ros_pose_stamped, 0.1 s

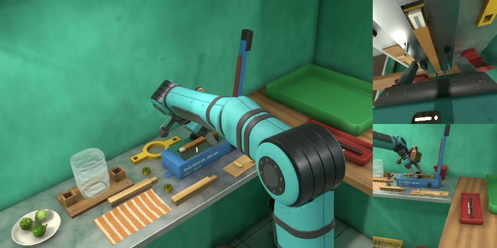R 562 -458 920, -20 -49 -85, 92 -38 0, 89. Camera 29 486 1656, 45 -72 -53, -87 -49 -7
pose: {position: {x: 0.5619, y: -0.4581, z: 0.9205}, orientation: {x: 0.799, y: 0.535, z: -0.229, w: 0.154}}
gripper: {position: 0.0894}

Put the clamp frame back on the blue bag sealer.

pose: {position: {x: 0.5618, y: -0.4582, z: 0.9288}, orientation: {x: 0.799, y: 0.535, z: -0.229, w: 0.155}}
